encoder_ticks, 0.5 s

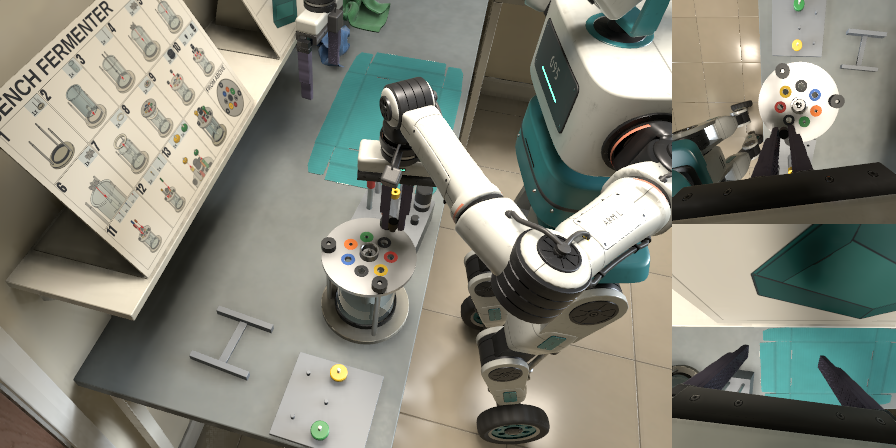R joints 103 37 -97 76 -80 94 -118, 550 -240 232, 0 0 -100, -39 -92 0, 128. L joints 103 44 -92 112 -78 93 -29, 409 172 228, -1 -1 -100, 99 -11 -1, 16. Torso joints 386. Base. Camera 501 791 973, 1 -63 -77, -100 -2 0
3221,2468,948,2910,1137,3113,700,128,3223,2552,1005,3320,1164,3110,1723,16,386,0,0,2048

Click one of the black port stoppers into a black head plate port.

3221,2468,948,2910,1137,3113,700,128,3200,2554,991,3303,1131,3097,1685,8,386,0,0,2048
